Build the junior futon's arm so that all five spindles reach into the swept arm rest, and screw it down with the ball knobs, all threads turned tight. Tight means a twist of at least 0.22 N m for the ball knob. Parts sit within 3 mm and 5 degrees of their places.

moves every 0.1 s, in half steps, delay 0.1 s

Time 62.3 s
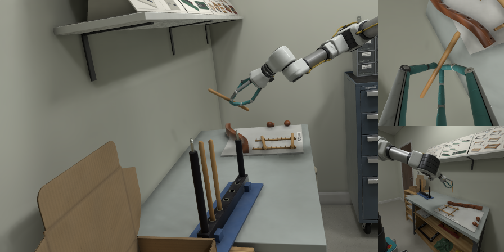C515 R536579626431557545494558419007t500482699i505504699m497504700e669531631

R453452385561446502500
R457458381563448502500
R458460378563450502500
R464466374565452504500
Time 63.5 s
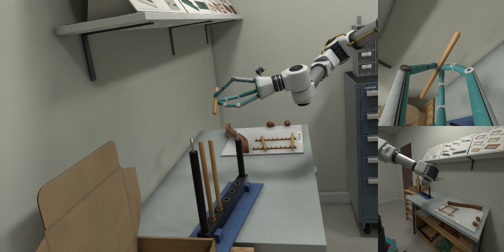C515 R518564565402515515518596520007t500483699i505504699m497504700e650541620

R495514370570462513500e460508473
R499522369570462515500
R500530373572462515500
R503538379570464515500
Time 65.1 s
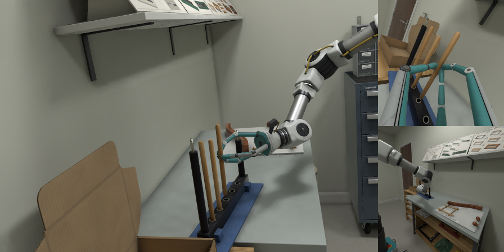C515 R512594501409499458458501591007t500483699i505504699m497504700e624549593

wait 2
R502496498
R502498498
R500500498498500498500
R500502498498500496500
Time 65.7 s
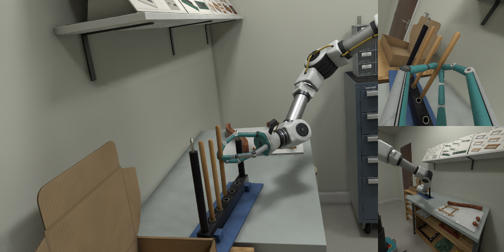C515 R512594500410500457457500590007t500483699i505504699m497504700e623548592

R500506498495500495500
R500508498
R500510498498500496500
R500512498
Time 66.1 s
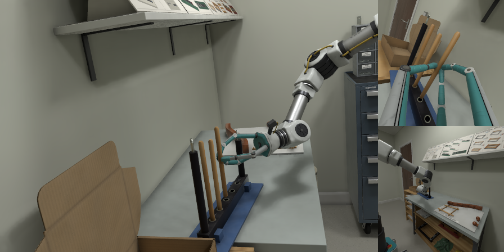C515 R511596500410501457457503590007t500483699i505504699m497504700e623549592

R502512498
R502512498
R502512498
R502512498
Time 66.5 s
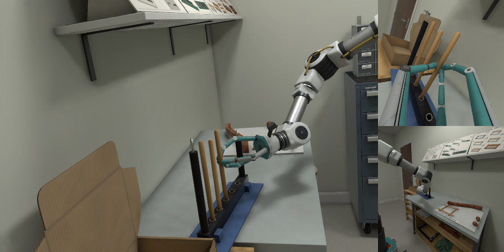C515 R511598500410502457457504590007t500483699i505504699m497504700e623549591

R502512498
R504512498
R504512498
R502514498
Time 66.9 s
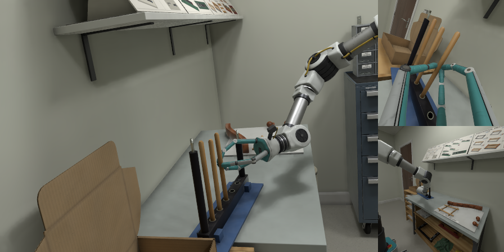C515 R511600500410501457457503590007t500483699i505504699m497504700e623550590

R502512498e495500493
R502512498
R501512496
R502512498
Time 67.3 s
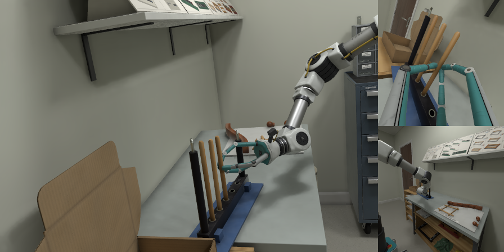C515 R511603500410502457457503590007t500483699i505504699m497504700e623551589

R502512498
R504510498
R504512498
hold
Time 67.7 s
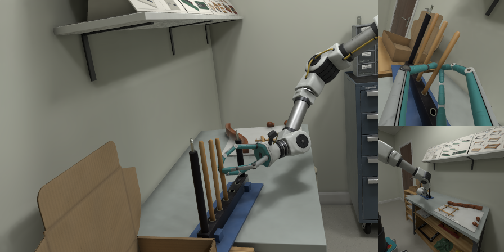C515 R511605500410501457457504590007t500482699i505504699m497504699e623552588

hold
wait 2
Rt500509497i490494495m510492495
Rt500503499i497498499m503497499
Rt500499500i501500500m499500500
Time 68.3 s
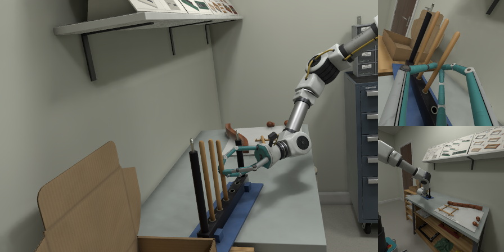C515 R511606500410502457457503590007t500482699i506504699m497504700e623552588

Rt500499500i501500500m499501500
Rt500498500i501500500m498501500
Rt500498500i502501500
Rt500495500i507503500m494503500
Rt500490500i514507500m484507500
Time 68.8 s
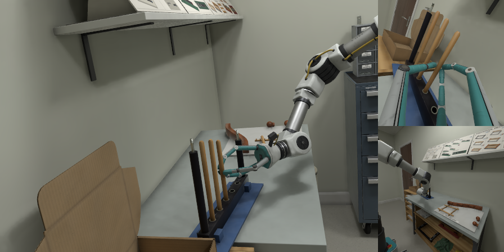C515 R511606500410502457457503590013t500479700i508505700m494506700e623552588

R502498498t500493500
Rt500499500
R504498499t500503500
R515498504500502500500t500504500
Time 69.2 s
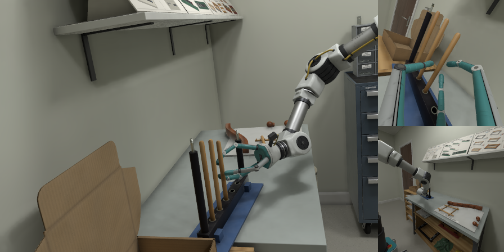C515 R511606500410502457457503590039t500471700i521512700m479513700e623552587

R532498512498504498500t500503500m500499500
R560500527495508493500
R588502539490516487500
R609506561485524480500e574512573
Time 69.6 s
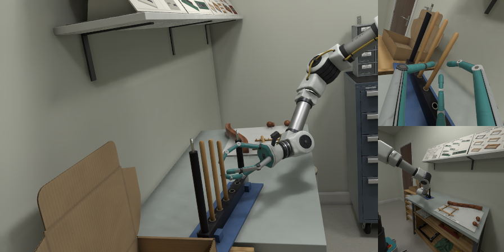C515 R515606502409502458459505591036t500476700i521512700m479512700e625553590

R619510576481532474500e582512576
R615514592476540469500e584506574
R608518601471544465500
R595518609469548464500
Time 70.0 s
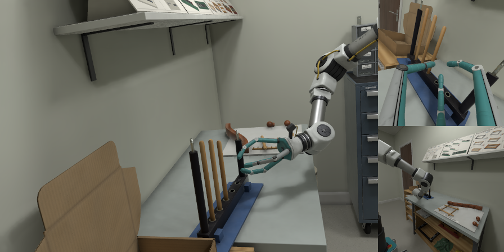C515 R532608514405512472474518595036t500476700i521512700m479512700e637555602

R585516614469550462500t500501500i499499500m502499499
R577514615469552462500m501500500
R569512616469554462500
R565510617467554462500
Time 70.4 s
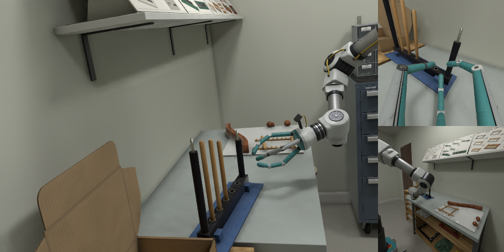C515 R545612534404529493505536593034t500477700i521512700m480512700e649554612

R561506617467554462500e548462546
R560506619467554462500e545452549
R556502620467554462500
R554502622465554462500
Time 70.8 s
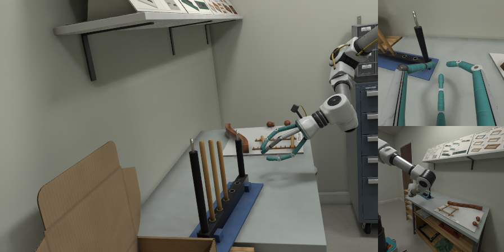C515 R556616554414549513539548579034t500477700i520511700m480512700e657549619

R554500624465554464500
R556498626465554464500
R557498628465552464500
R559494630463550464500
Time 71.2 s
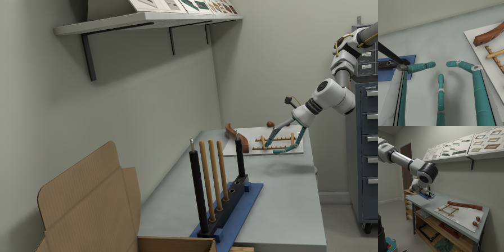C515 R565618575431568524568549554034t500477700i520511700m480512700e665540627

R561494633463550466500
R565492633464548468500
R568492635466546468500
R574490634466544468500
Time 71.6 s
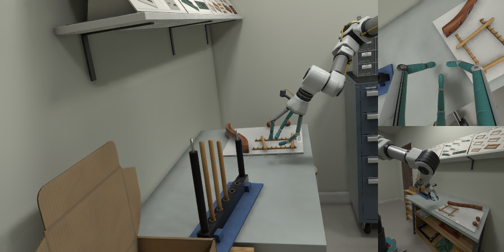C515 R575619596452584525588542523034t500477700i520511700m480512700e675527633

R580490635466542470500
R587490632466540472500
R593494627466538474500
R593504611469536476500
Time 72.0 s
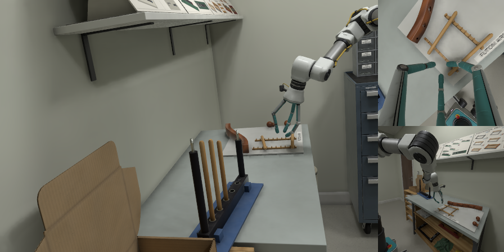C515 R588618618472595517596529495034t500477700i520511700m480512700e687515637

R584516590473530479500
R560526561480522484500
R537530534
R518522514495506495500
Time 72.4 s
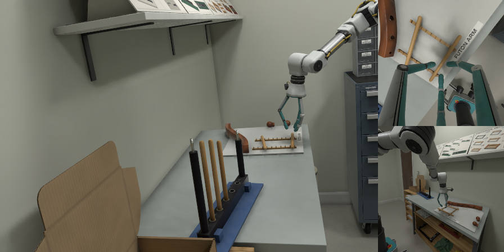C515 R602621633486599505596515475034t500477700i520511700m480512700e695508637

hold
hold
hold
hold
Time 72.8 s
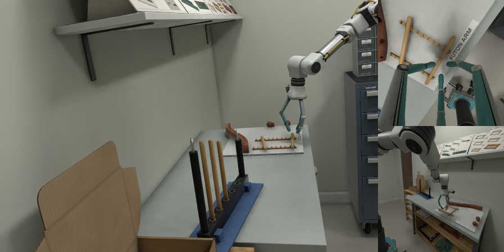C515 R604624635488599504595512472034t500477700i520511700m480512700e695508637

R500504498
R500510498
R498520498
R496530501
R496538501
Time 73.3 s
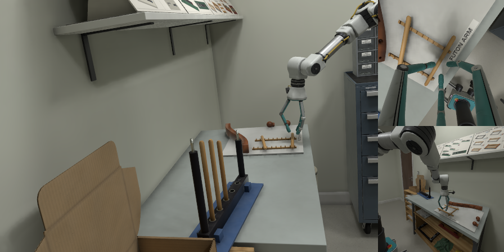C515 R604625635488599504595512472034t500477700i520511700m480512700e694509637

R496542501
R496538501
R496532499
R498522498
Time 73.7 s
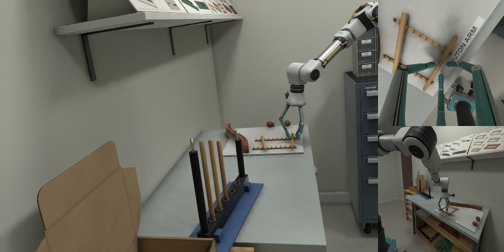C515 R603632636488599503595512472034t500477700i520511700m480512700e691512637

R500512498
hold
R502500498
hold
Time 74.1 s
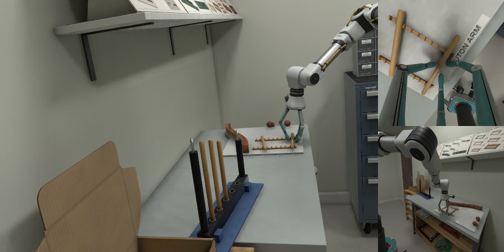C515 R603635636488599504595512472034t500477700i520511700m480512700e690514637

Rt500505500i495498500m505497500
hold
Rt500505500i495497500m505497500
Rt500505500i496497500m505497500
Rt500505500i496497500m505497500
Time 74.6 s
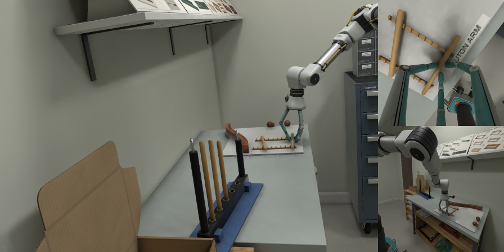C515 R603635636488599504595512472023t500482700i515509700m485509700e689514637

Rt500500499i495497500m505497500
Ri499500500m506496500
Rm506496499
Rt500499500m502498499
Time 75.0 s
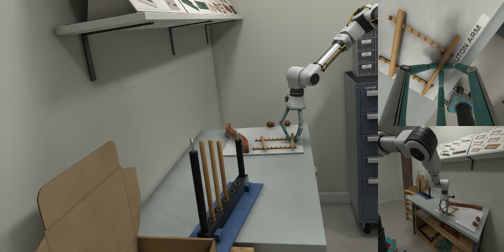C515 R603635636488599504595512472016t500482699i511507700m490506700e689514637

Rt500505499i494496498m505496497
Rt500509498i488493496m510493495
Rt500512496i486491494m514491493
Ri491493496m511491495
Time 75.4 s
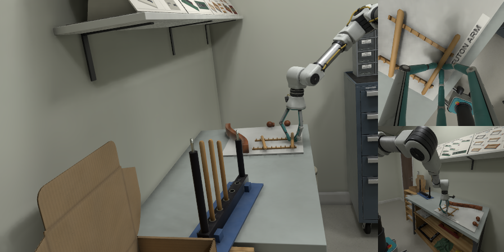C515 R603635636488599504595512472009t500482699i507505698m495505699e690514637

Rt500512497m509491496
Rt500511497m509490496
Ri492493497
hold
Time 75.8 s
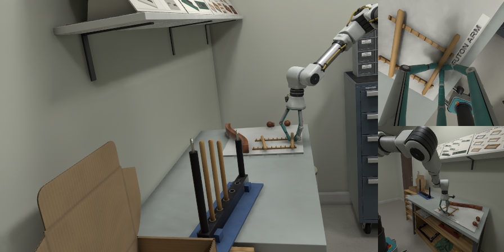C515 R603635636488599504595512472008t500483699i506505698m496505698e690514637

hold
R501482494502496502500i493492496m508489495
R496464488504492503500
R480440466511482509500
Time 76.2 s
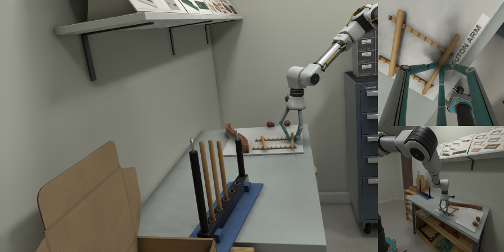C515 R603635636488599504595512472008t500483699i506504698m496504699e690514637

R460424439518470514500
R437428403525460519500
R422440379529454522500m507489496
R416458362532452526500
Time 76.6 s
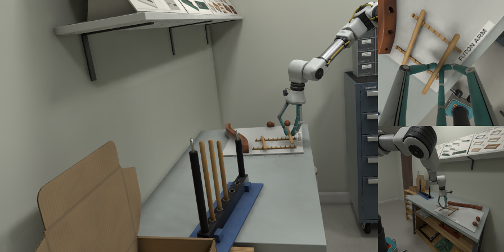C515 R597625629481598510597520486007t500482699i506504698m496504698e691512637

R415468358534452530500e444550491
R419474355535452534500t500512496i494493497m507488495e438558486
R421476355537452538500e433560482
R425478354539454539500e428572475
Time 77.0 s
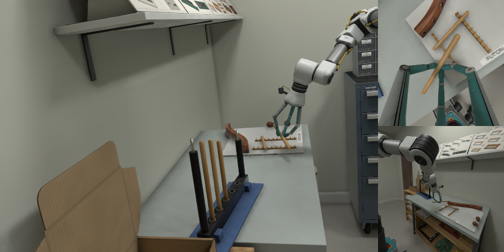C515 R583619608464591519593533517008t500482699i506504698m496504699e683520636

R427476354539454539500e427582467
R431476354542456541500i495493497m506488496e424588459
R433476353544458541500e423594449
R435474353546460543500
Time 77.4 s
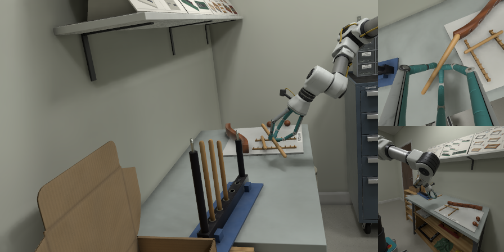C515 R569615586441577525577544547008t500482699i506504698m496503698e670532631

R435472353548462542500
R435470351548464544500
R434470349550466542500i496493498
R434468349552468542500
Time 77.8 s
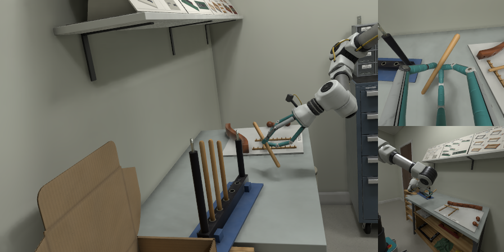C515 R558610564420554527554544572008t500482699i506503698m496503698e657548620

R434466349551472540500
R430464350553474538500e403548389
R426464350553478536500
R415468354552480532500
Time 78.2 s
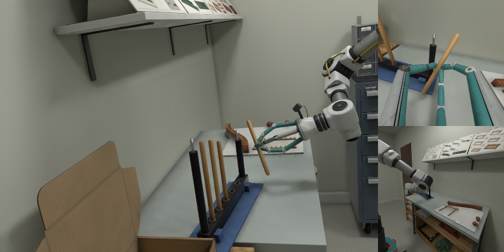C515 R546604540407528524533530589008t500482699i506503698m496503698e642559603

R406474363548482528500
R397484392541486523500
R398496426534488516500
R415504463521492509500t500514496i497492498m505489497
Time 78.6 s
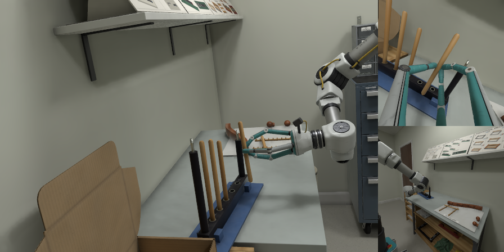C515 R531599518402506520520509598008t500482699i506503698m496503698e628563583

R438506486513496504500
R465504496
hold
hold
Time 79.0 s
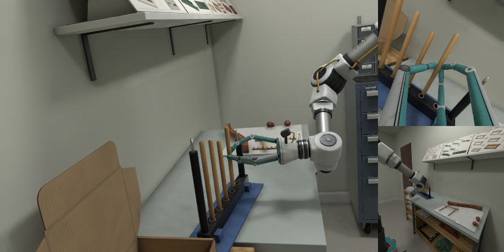C515 R520599513401500517517500599008t500482699i507503699m496503699e623562576

hold
R502498498
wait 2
R502500498498500498500
R502504500496500499500
R502506500494500499500
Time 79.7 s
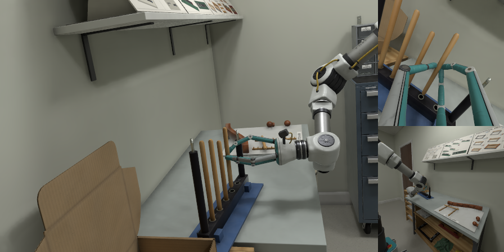C515 R519600513401500517517500599008t500482699i507503699m496503699e623562576

R502510502496500499500
R502510500
R502512500
R502512498
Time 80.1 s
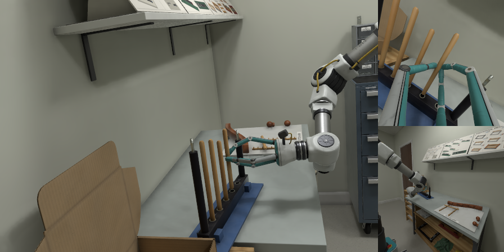C515 R519601514401502517517503599008t500482699i507503699m496503699e623563576

R502514498
R502514498
R502514498
R502512498
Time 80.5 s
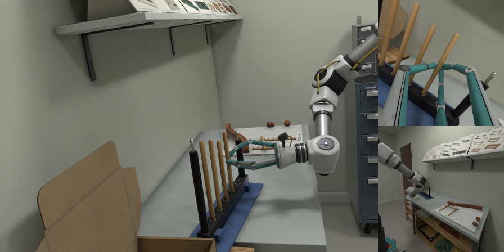C515 R519604514401502517517503599008t500482699i507503699m496503699e624564575

R502512498e498498496
R502512498
R502512498
R502512498
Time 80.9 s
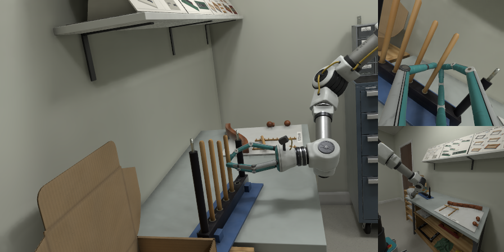C515 R519606514401502517517503599008t500482699i507503699m496503699e624564574

R502514498
R502512498
R502512498
R502512498
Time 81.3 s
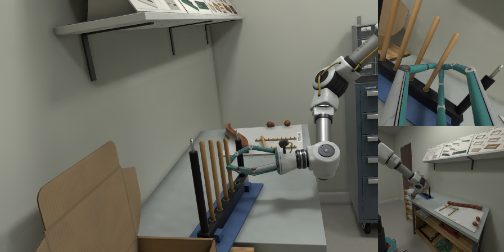C515 R519608514401502517517503599008t500482699i507503699m496503699e624565573

R502512498
R502510498
hold
hold
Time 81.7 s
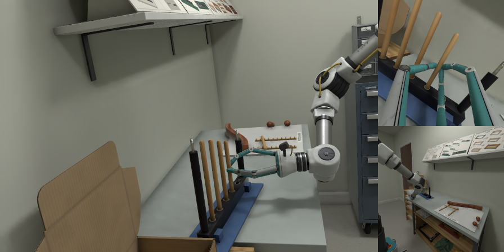C515 R519611514401502517517503599008t500482699i507503699m496503699e624566572

hold
Rt500510497i498494498m504492497
Rt500504499i499498499m501497499
R502498498t500499500i501500500m499500500
Rt500499500i501501500m499500500
Rt500499500i502501500m498501500
Rt500498500i502501500m497501500
Rt500494500i507503500m492503500
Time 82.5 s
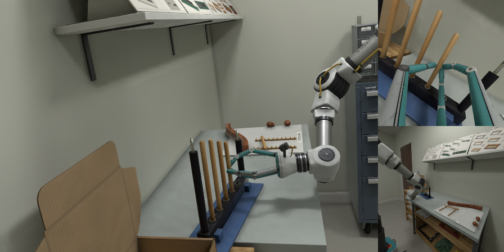C515 R519611514401502517517503599013t500479699i508505699m495505699e624566572

Rt500492500i512507500m485507500
Rt500495500i510506501
Rt500499500
R504498498t500503500
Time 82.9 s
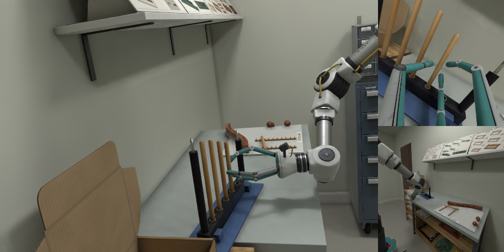C515 R519611514401502517517503599037t500471700i520511699m480512699e624566571

R516498496498500498500t500504500i501501500
R534500498496502497500
R566508510487510492500
R593518531480516486500
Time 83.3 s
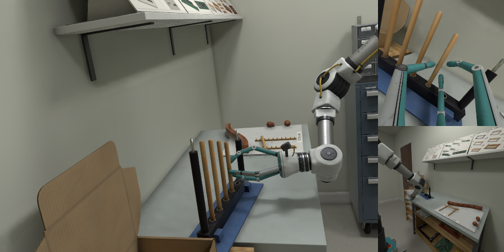C515 R521612514402503517517504598036t500475699i521512700m479512699e625566572

R603528561469524482500
R598530592463530479500
R583528616459536475500e560504579
R571524630456540473500
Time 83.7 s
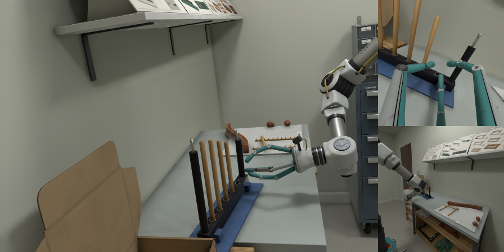C515 R536617524405517528530517594036t500475699i521512700m479512699e633570580

R560516636454542474500
R554510638452542474500i499500500
R548502639452542474500t500505499i494497498m505497499
R546496641452542474500t500501500i499499500m501500500
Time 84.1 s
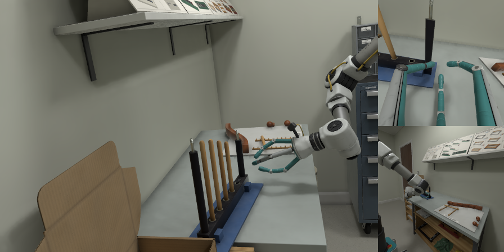C515 R546621547417539540553533578035t500476699i521512699m479512699e642568594

R545492644452542474500
R543488644452542474500m498501501
R543486646453542476500
R541482648451542476500
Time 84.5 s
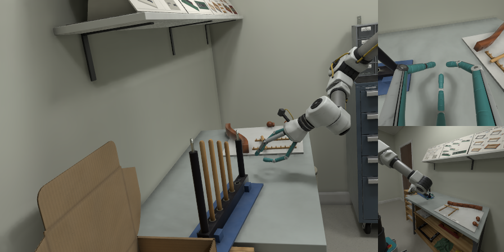C515 R554622570434561544574541554033t500477699i520511699m480512699e652561608

R543478650451542478500
R544476652451540480500
R546474651453540482500
R546474653455538482500
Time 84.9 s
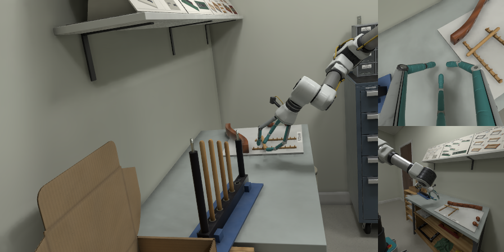C515 R562621594452579538588542524034t500477699i520511699m480512700e663548622

R548476657456536484500
R549478659456534485500
R551482659458532487500
R550488657458530489500
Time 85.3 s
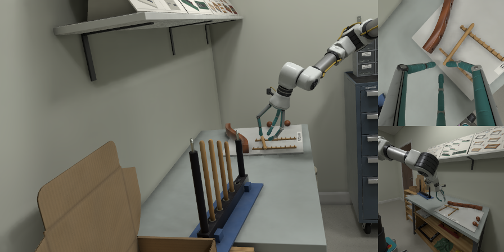C515 R570619619466591525593536497034t500477699i520511699m480512700e675531632

R542506640463526491500
R533524619469522492500
R518534580477516495500
R510534545485510496500
